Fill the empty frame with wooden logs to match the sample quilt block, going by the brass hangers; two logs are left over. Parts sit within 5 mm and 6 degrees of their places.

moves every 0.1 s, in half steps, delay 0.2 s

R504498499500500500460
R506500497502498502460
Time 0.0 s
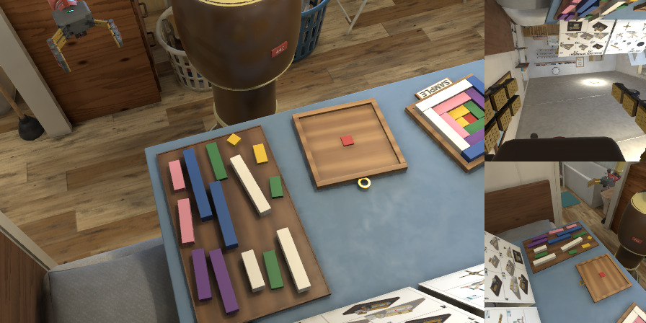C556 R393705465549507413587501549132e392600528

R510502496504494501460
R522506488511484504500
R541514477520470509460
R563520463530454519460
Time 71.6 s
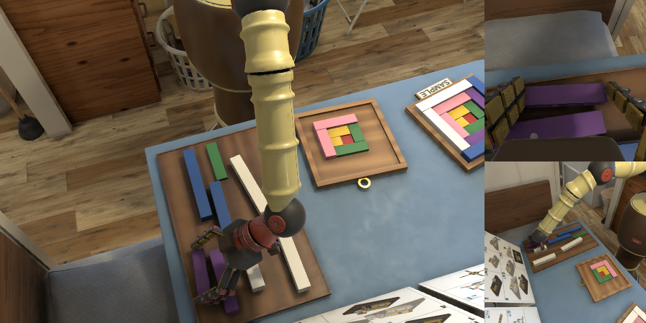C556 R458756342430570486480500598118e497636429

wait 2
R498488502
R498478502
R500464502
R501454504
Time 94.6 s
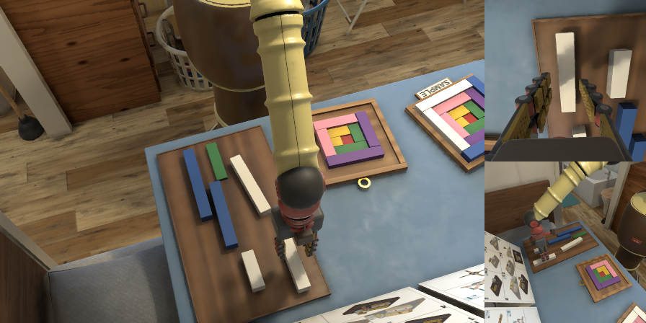C556 R512745350500600501404500471044e499617437

hold
hold
hold
hold
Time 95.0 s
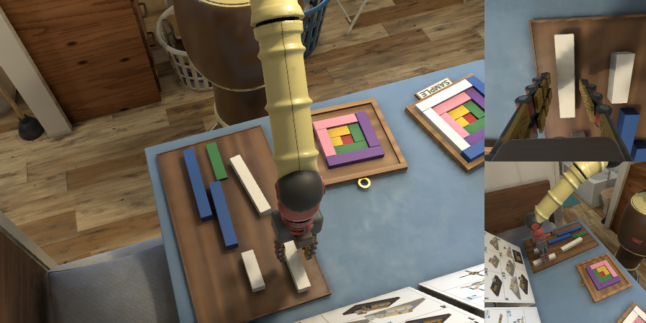C556 R512748350499600500404499470044e499618436

hold
R503496504
R505494505
hold
R501494506
hold
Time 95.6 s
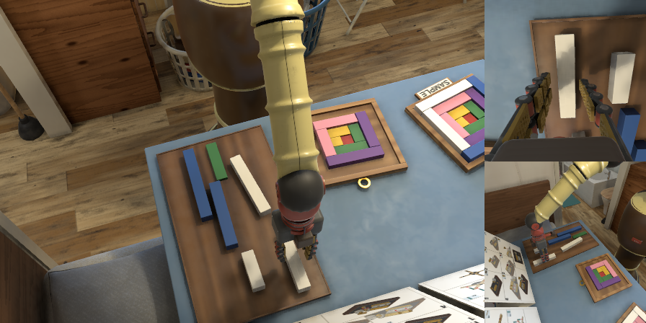C556 R512748350499600500404499470044e500618436

Re497558517
hold
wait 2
R500504502
R498510500
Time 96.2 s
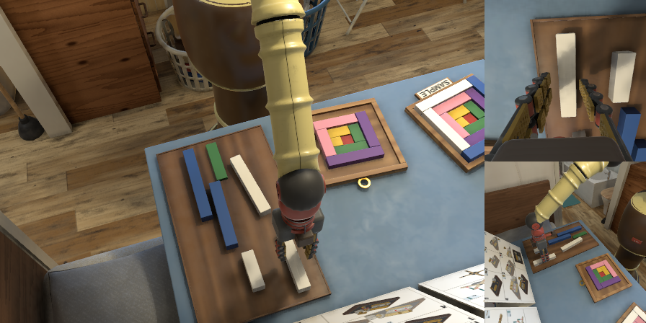C556 R512748350499600500404499470044e500618437

R496514501
R496512501
R498512502
R501506504
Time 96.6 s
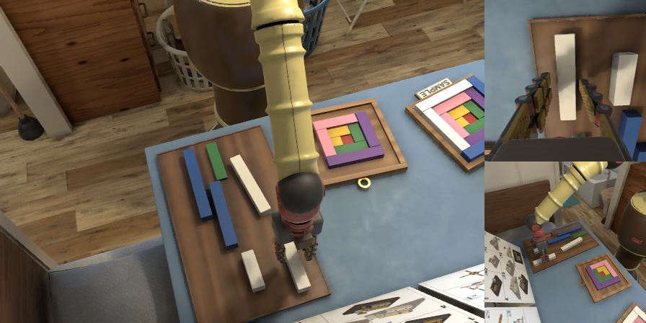C556 R512750350499600500404499470044e500620436

R501500504
hold
hold
R500496502500500500476
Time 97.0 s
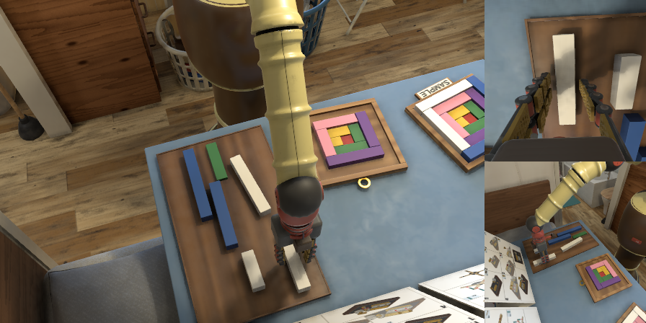C556 R512752350499600500404500471044e499622435

hold
hold
hold
hold
hold
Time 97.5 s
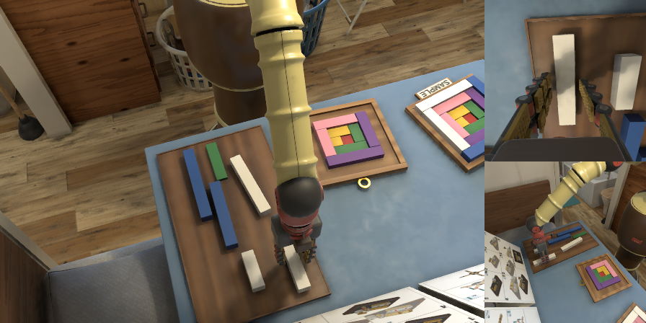C556 R512753350499600500404500470041e500622435

hold
hold
R501490504
R501482504
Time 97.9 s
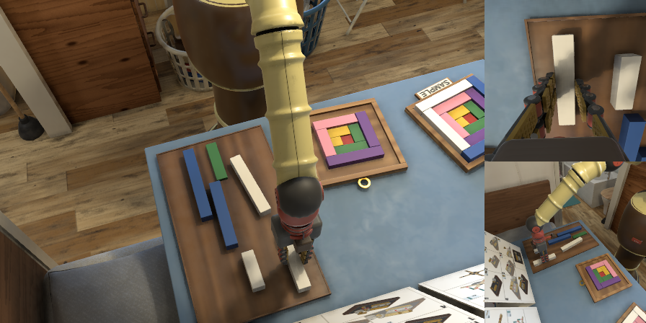C556 R512752350499600500404499470028e500622435

R501470504
R499460504
R499452506
R502450512
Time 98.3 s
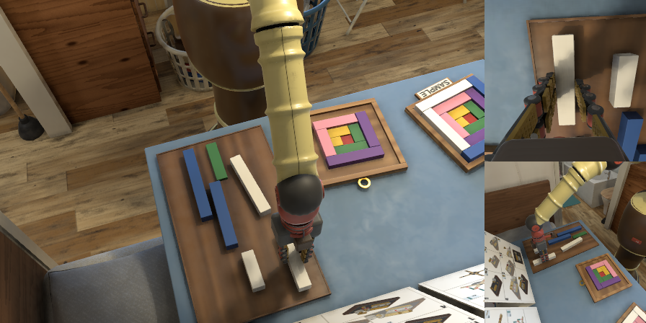C556 R512750350500600500404499470028e499620436

R507456529502502500500
R513466555
R520478584500502500500
R527488615500504500500
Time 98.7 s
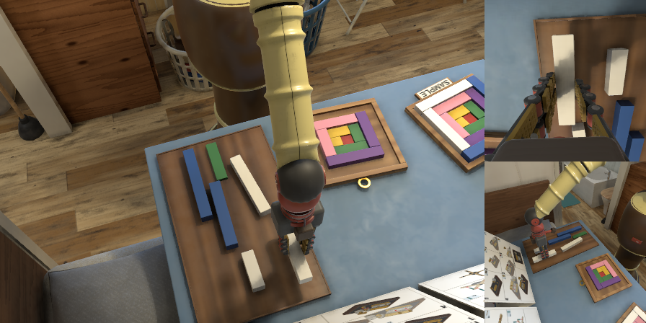C556 R512742351500600500404500471028e499612439

R531494637502504500500
R532496647502504500500
R533498649502504500500
R535500650502506500500
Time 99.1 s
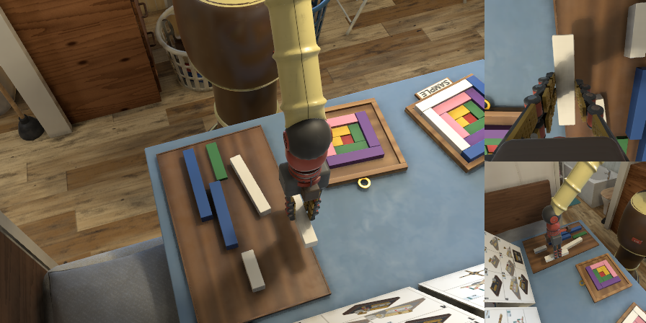C556 R517739374500600499404500473028e502596450

R534502646
R532506643504504499500
R529510625504504499500
R522512600
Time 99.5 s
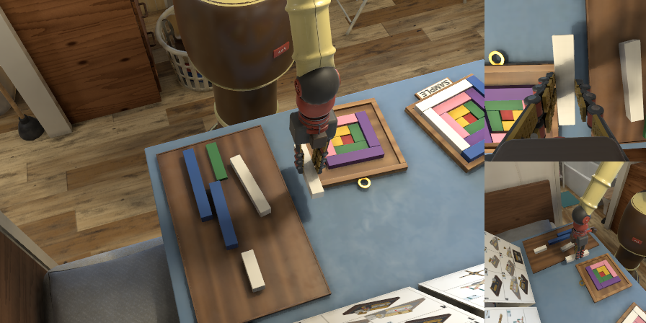C556 R524739405500600499403499476028e507584464

R515512566502502500500
R508510537
R502508514
R499506506
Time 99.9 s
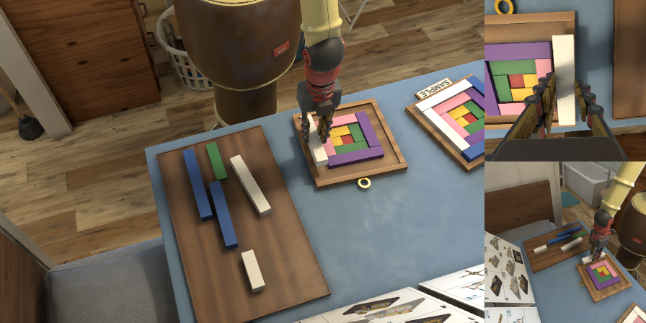C556 R529742427500600499402499479028e511580473

R498502502
hold
hold
hold
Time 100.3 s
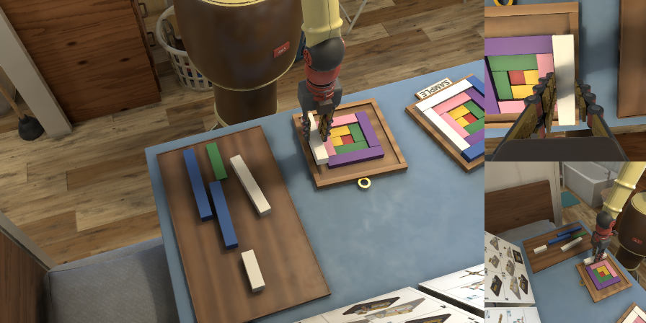C556 R529744428500600500402500479028e511581472

hold
R498498500
hold
hold
hold
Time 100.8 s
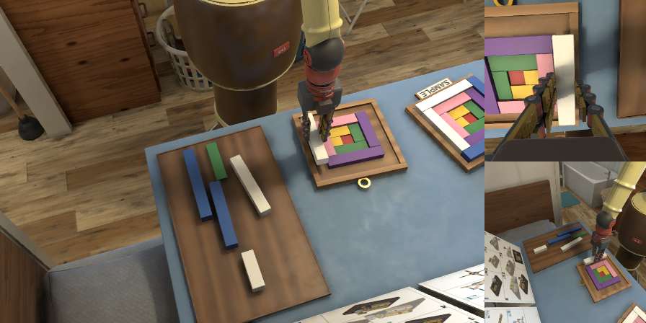C556 R529744428500600500402500479028e511581472

R500504500
R500510500
R500512500
R502508500
R504506501
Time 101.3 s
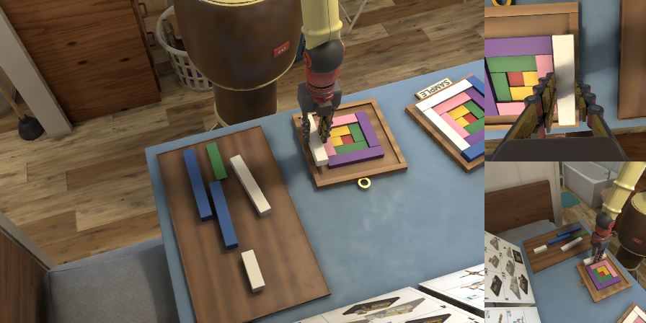C556 R529745428500600500402500479028e512582471

R505506503
R505506503
R503506504
R500506502
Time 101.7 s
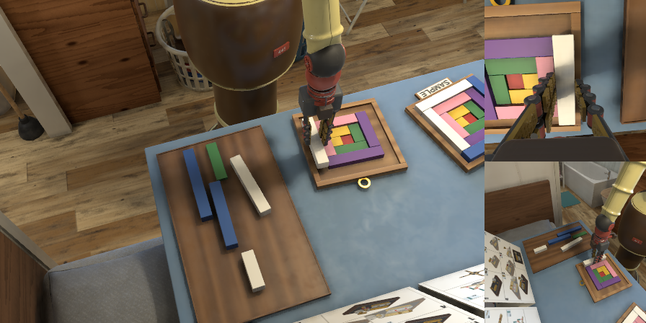C556 R530748428500600500402500479028e513584470

R498506502
R498504502
R498504502
R500504502
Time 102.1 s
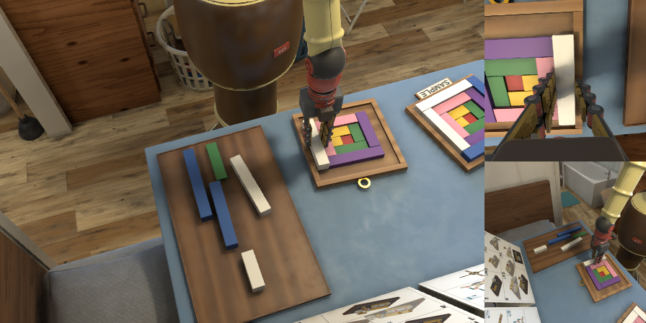C556 R531750428500600500402500479028e513585469

R500502502
hold
R498498502
hold
